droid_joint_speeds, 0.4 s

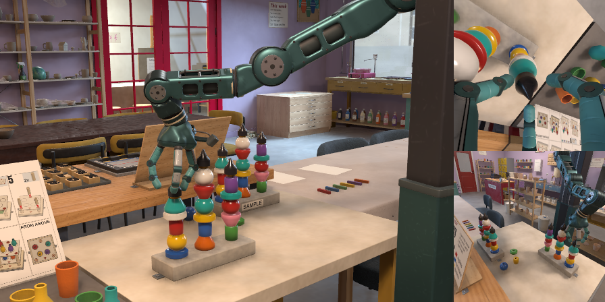R joints -67 55 34 -19 -111 -43, 304 488 224, -7 17 -98, -27 95 18, 55, tips 0 -34 153, 32 18 153, -32 18 153. Torso joints 823. Base. Camera -885 931 549, 88 -44 -19, -45 -89 -1

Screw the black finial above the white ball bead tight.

[-0.08, -0.12, 0.53, -0.39, 0.08, -1.16, 0.62, 0.000, 0.000, 0.000, 0.000, 0.000, 0.000, 0.000, 0.000, 0.000, 0.000, 0.000, 0.000, 0.000]
